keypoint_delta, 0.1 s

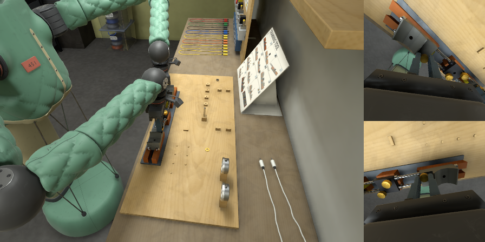R -105 621 659, -1 100 -2, -8 -2 -100, 20. L -104 622 892, 1 100 2, 35 2 -94, 20. Base. Camera 720, -2 67 74, 100 3 0

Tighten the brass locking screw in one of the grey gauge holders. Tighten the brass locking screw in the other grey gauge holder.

R500500501515500488489501515 L499500499482501505518501492 B500500500
